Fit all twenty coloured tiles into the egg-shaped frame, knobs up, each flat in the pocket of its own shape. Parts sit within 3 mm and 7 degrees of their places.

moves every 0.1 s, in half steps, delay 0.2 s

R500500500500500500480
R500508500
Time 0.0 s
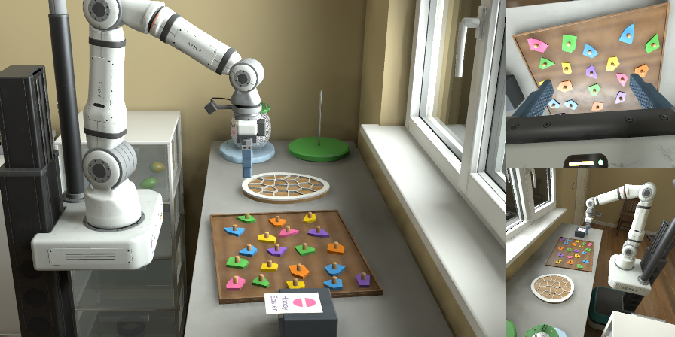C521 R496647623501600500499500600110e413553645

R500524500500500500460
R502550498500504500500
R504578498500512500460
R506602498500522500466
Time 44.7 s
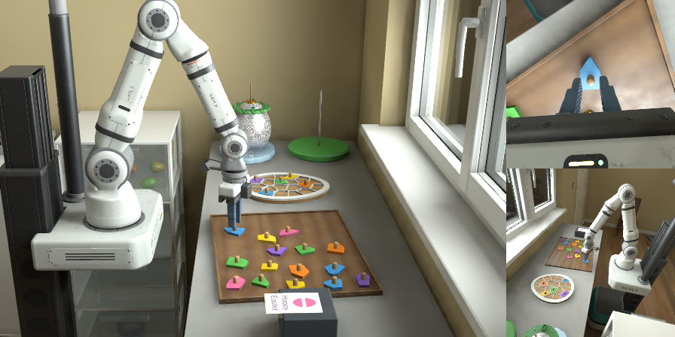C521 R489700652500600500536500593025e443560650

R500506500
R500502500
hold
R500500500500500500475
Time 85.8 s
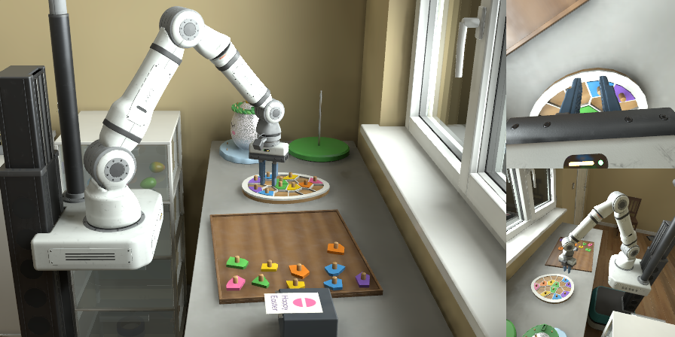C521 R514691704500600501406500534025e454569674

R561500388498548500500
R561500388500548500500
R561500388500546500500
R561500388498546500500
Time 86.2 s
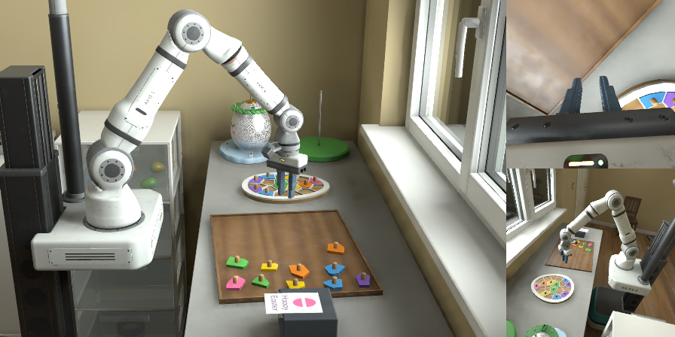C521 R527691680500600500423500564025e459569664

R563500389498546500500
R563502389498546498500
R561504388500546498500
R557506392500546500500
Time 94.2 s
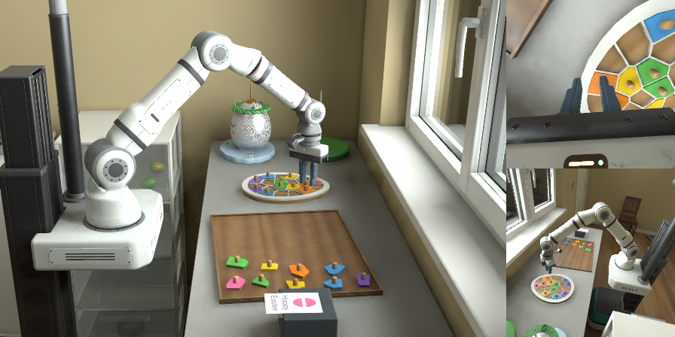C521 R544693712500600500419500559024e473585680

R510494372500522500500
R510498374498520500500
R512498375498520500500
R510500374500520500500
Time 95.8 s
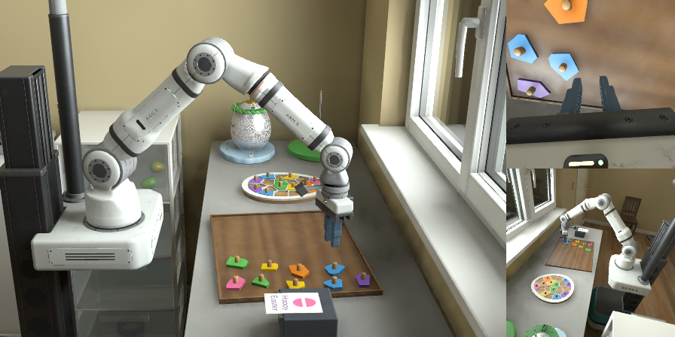C521 R550692608500600500466500594024e475582630

R502516470498504500500
R501508488
R500502496
hold
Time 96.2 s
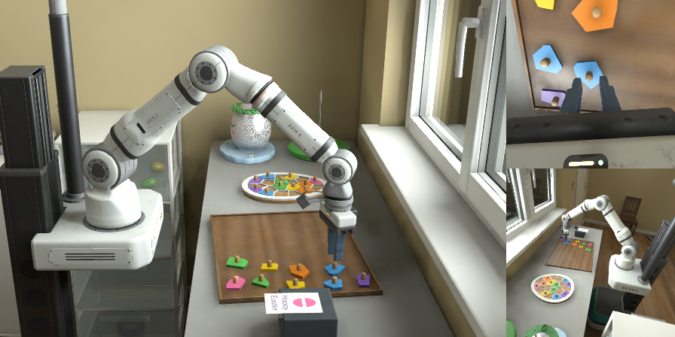C521 R551696599500600500471500596024e477586624

hold
R500508500
R500518500
R500526500
R500526500
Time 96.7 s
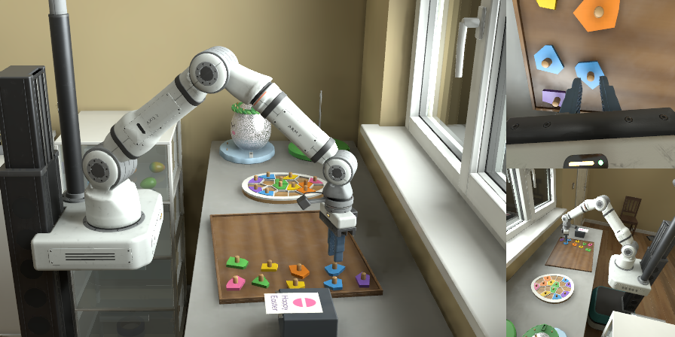C521 R551696598500600500471500596024e478586624

R500520500
R500514500
hold
hold
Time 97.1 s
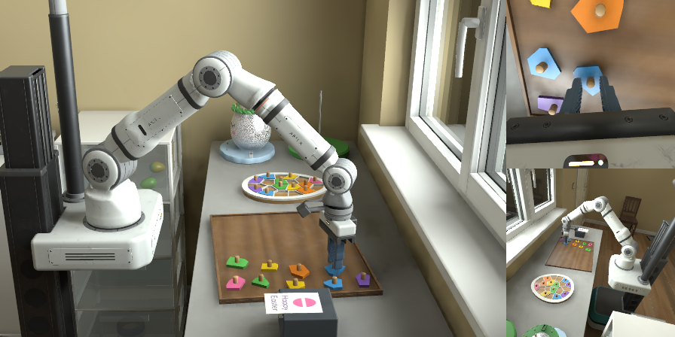C521 R551701598500600500471500596024e479588623

R500500500500500500475
hold
hold
hold
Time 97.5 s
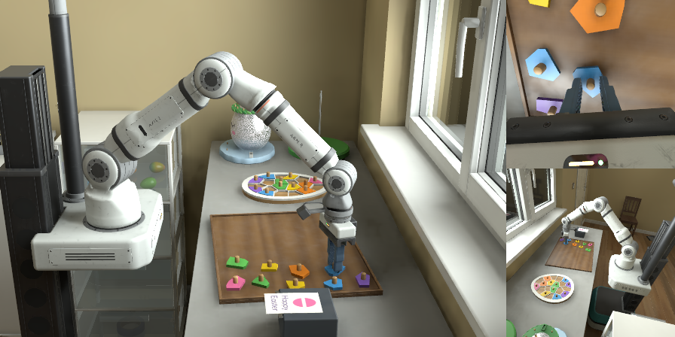C521 R551702598500600500471500596024e480589623

hold
hold
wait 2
R498484502
R498466506
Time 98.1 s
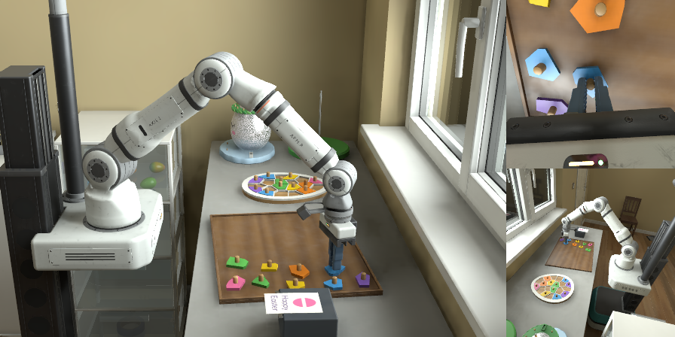C521 R551702598500600500471500596011e480589623

R492448531500498500500
R483444559500494500500
R475452590500490500500
R468468608500488500500
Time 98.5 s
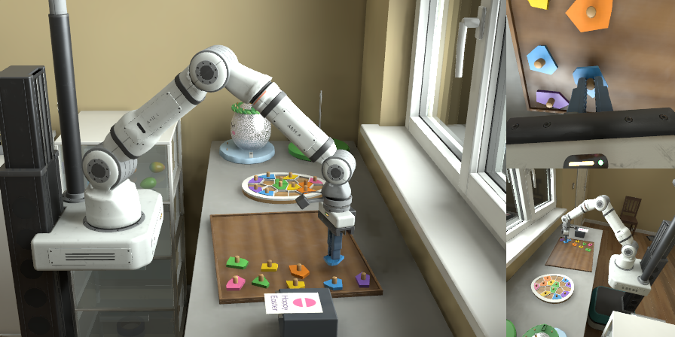C521 R550695603500600500470500595011e477585625

R465484618500486500500
R464492622502486500500
R466498622502486502500
R467500620500486502500
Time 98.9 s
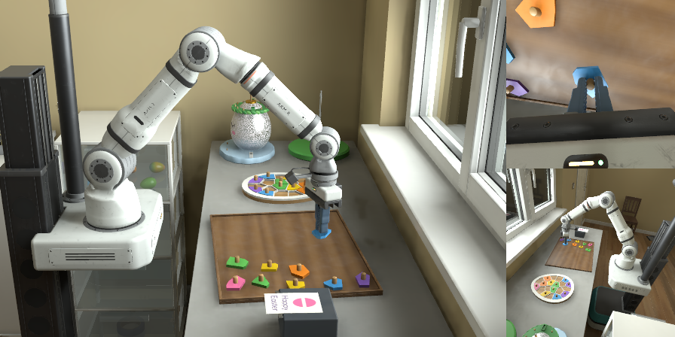C521 R544689625501600499461501592011e470576636

R465500620500486500500
R465498620502486500500
R465498620502486500500
R467500620502486500500
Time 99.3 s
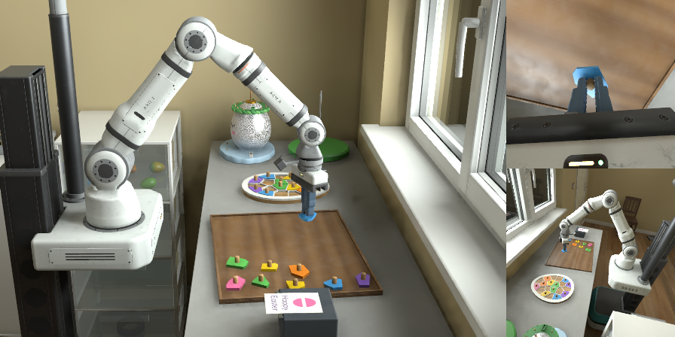C521 R537689651501600499452501588011e465572648

R467500620500486500500
R467498620500488500500
R467500620502488502500
R467500620502486502500
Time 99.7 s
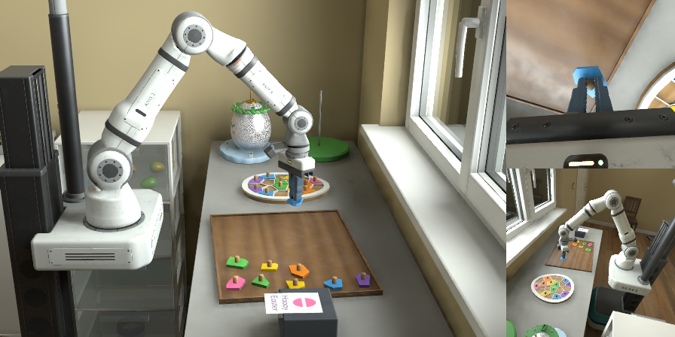C521 R531689676501600499444501583011e462570659

R467500620502486500500
R466500622500486500500
R467500620500486500500
R467502620502486500500
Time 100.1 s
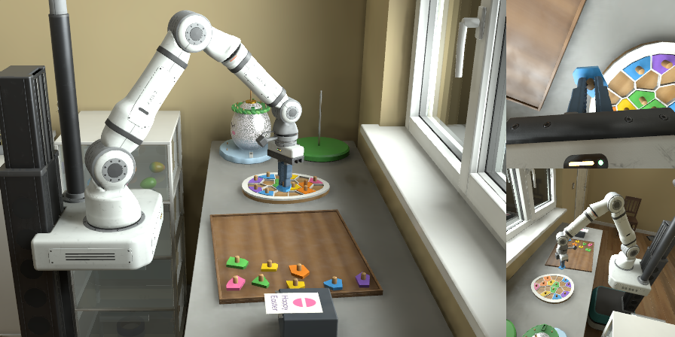C521 R524689702500600499436501577011e459571671

R467506614502486500500
R470510606502488500500
R477514588502490500500
R481516569502492500500
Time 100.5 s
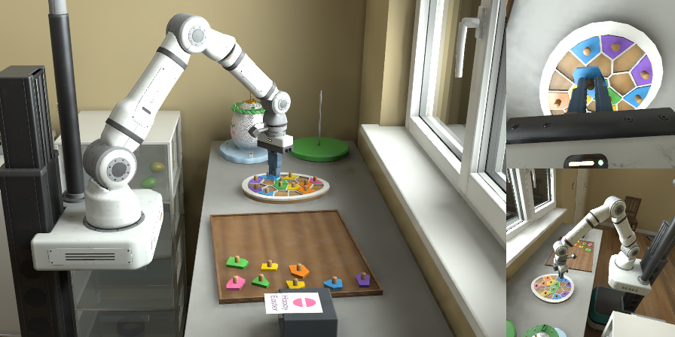C521 R517690727500600499428501570011e457574683

R486516545
R492516527500498500500
hold
R500504502
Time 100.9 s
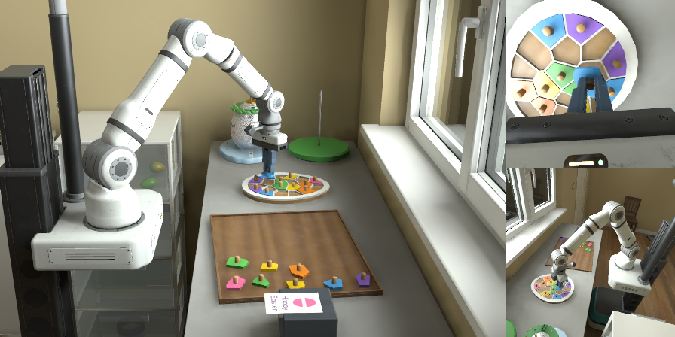C521 R514693740500600500425500567011e457578691

hold
hold
R500508500
R500518500
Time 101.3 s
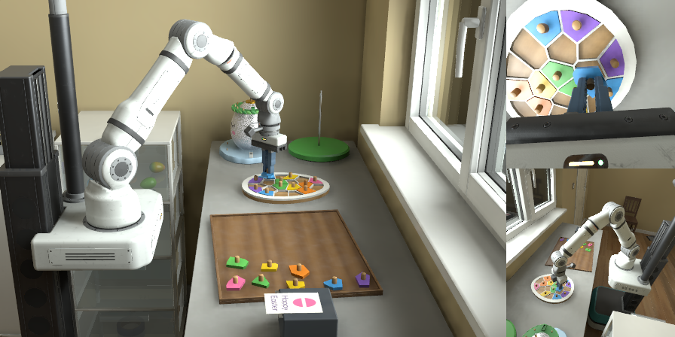C521 R514694741500600500425500566011e457579692

R500524500
R500524500
R500520500
R500516500
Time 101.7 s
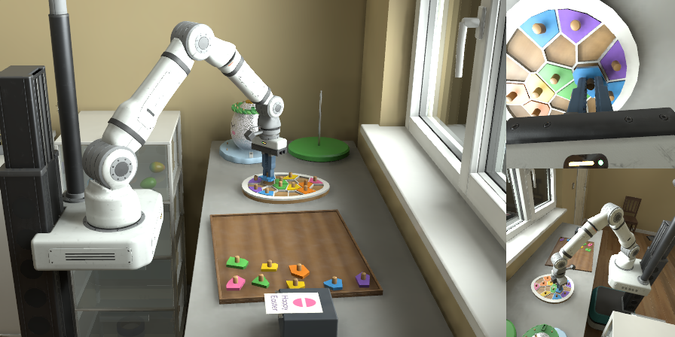C521 R514698741500600500425500566011e458581693

R500510500
R500508500
R500506500
hold
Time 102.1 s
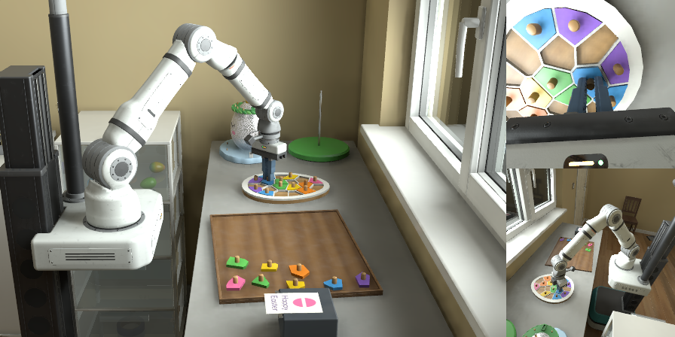C521 R514701741500600500425500566011e460582694

hold
R500500500500500500514
hold
hold
hold
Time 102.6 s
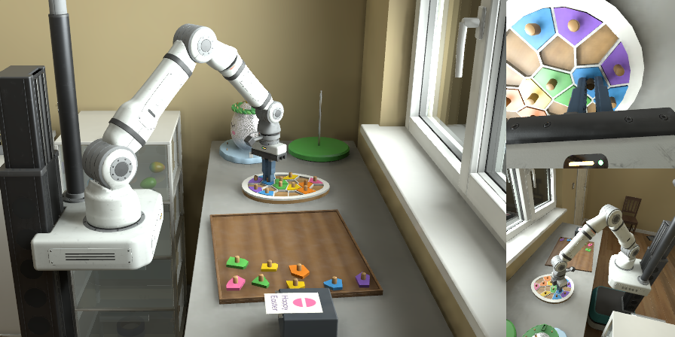C521 R514701741500600500425500566011e460583695

hold
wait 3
R500484498
R499468490
R493456461500506500500
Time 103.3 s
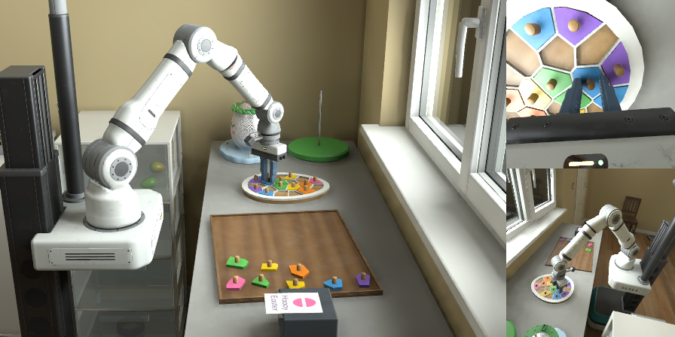C521 R514702741500600500425500566025e460583695

R488456429500514500500
R484464400500524500500
R483478384500530500500
R482490376500532500500
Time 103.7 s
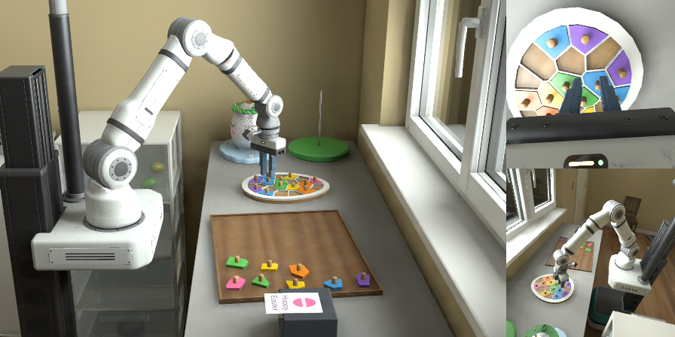C521 R513694733500600500428500570025e456576688

R480494374500532500500
R480496374498532500500
R480498376498532502500
R482500376498532502500
